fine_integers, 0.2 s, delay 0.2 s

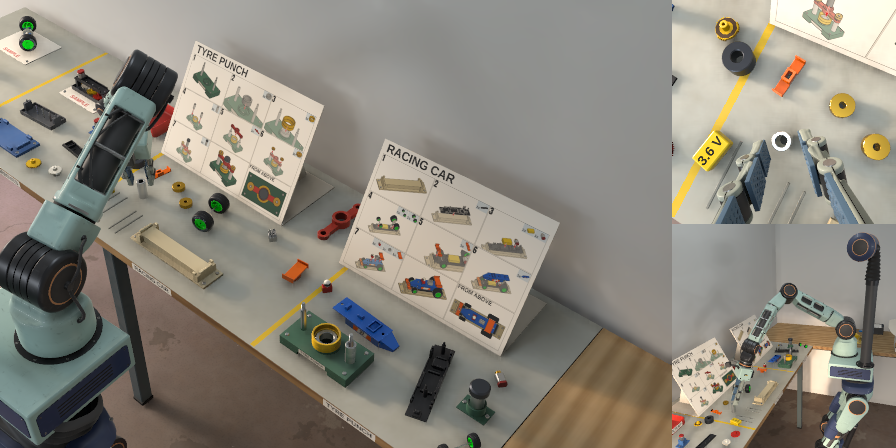R 535 356 71, 27 21 -94, 61 -79 0, 35. Base. Camera -517 -988 1414, 60 44 -67, 60 -80 2
53473,35554,7084,-28270,-9642,-4956,3484,0,0,0

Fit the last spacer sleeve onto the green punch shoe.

54080,36159,4818,-28188,-9610,-5013,1285,1,-12,0
